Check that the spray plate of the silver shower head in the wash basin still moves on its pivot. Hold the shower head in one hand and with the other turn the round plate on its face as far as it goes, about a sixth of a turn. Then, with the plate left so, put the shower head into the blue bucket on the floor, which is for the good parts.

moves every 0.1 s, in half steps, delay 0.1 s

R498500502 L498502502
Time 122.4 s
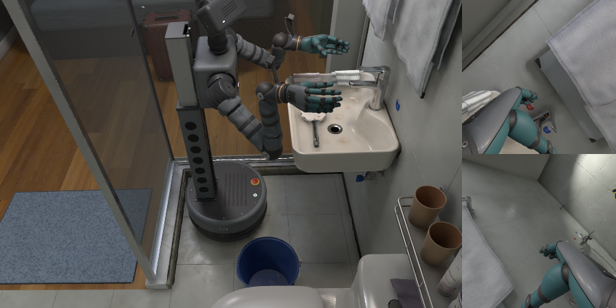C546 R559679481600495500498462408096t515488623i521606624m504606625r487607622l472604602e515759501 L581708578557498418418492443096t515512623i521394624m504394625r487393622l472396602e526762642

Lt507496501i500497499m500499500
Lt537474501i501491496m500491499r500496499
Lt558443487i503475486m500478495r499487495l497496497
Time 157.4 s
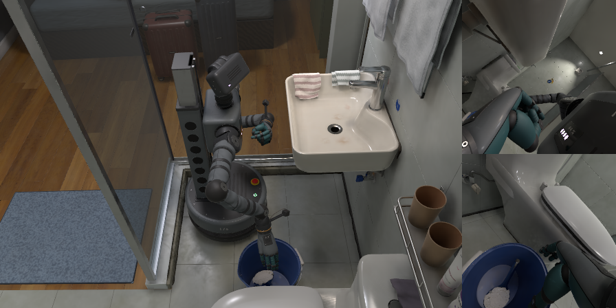C546 R512874459498599510524511403096t503492623i521605624m504606626r487601622l472586609e462775469 L499808568424484437435523572000t521456581i517450624m506457575r490460566l478461559e467851643

R500488502
hold
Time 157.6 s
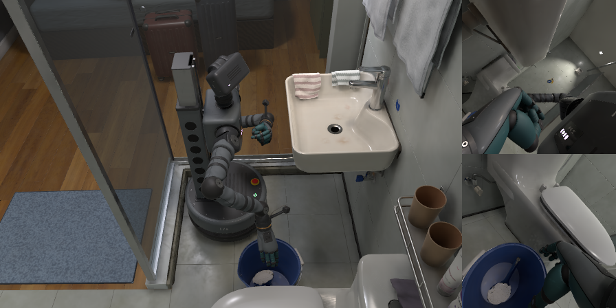C546 R511870460497599513524514404096t503492623i521605624m504606626r487601622l472586609e460772470 L499808568424484437435523572000t521456581i517450624m506457575r490460566l478461559e467851643

hold
hold
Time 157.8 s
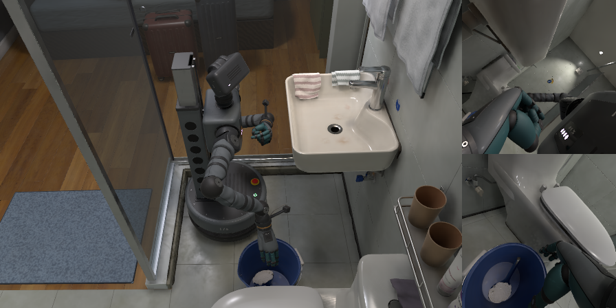C546 R512870460497599514524514404096t503492623i521605624m504606626r487601622l472586609e460771470 L499808568424484437435523572000t521456581i517450624m506457575r490460566l478461559e467851643

hold
hold
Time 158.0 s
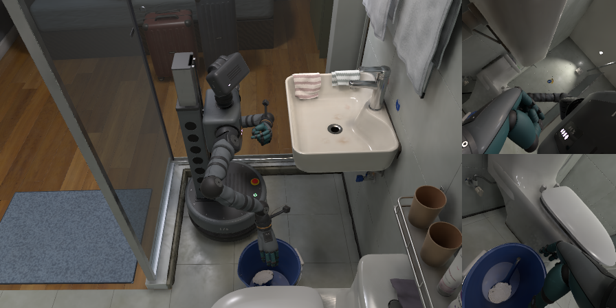C546 R512870460497599514524514404096t503492623i521605624m504606626r487601622l472586609e460771470 L499808568424484437435523572000t521456581i517450624m506457575r490460566l478461559e467851643

hold
hold
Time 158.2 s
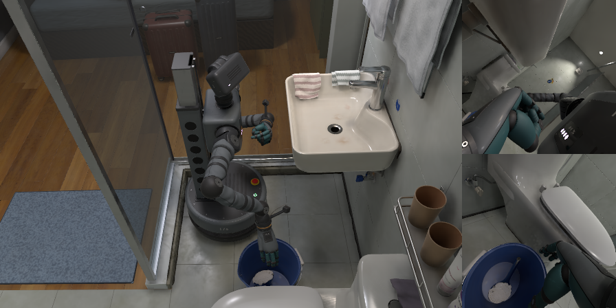C546 R512870460497599514524514404096t503492623i521605624m504606626r487601622l472586609e460771470 L499808568424484437435523572000t521456581i517450624m506457575r490460566l478461559e467851643

hold
hold
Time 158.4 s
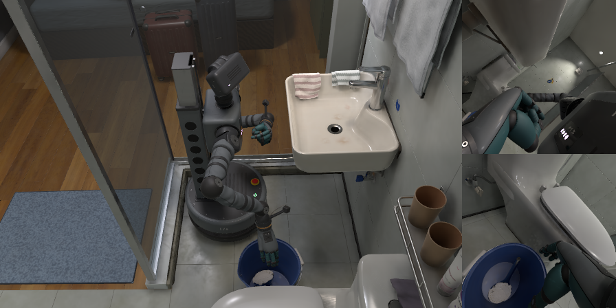C546 R511870460497599514524514404096t503492623i521605624m504606626r487601622l472586609e460772470 L499808568424484437435523572000t521456581i517450624m506457575r490460566l478461559e467851643

done
